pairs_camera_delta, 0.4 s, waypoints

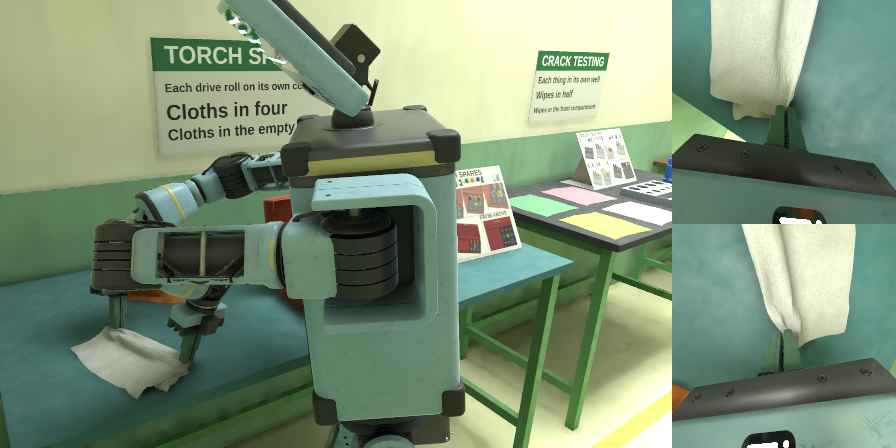R -506 228 1237, -4 100 7, -55 4 -84, 3. L -312 277 1119, -31 92 25, 55 -4 83, 2. Base. Camera 665, 4 -95 -32

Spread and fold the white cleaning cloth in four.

R: position x=+3 y=-7 z=+3 rotation rx=+1.4 ry=-1.9 rz=-2.0 grip=+1 | L: position x=+9 y=-20 z=+9 rotation rx=+0.5 ry=-0.8 rz=-2.3 grip=+1 | base forward=+0 left=+0 turn_left=+0.0
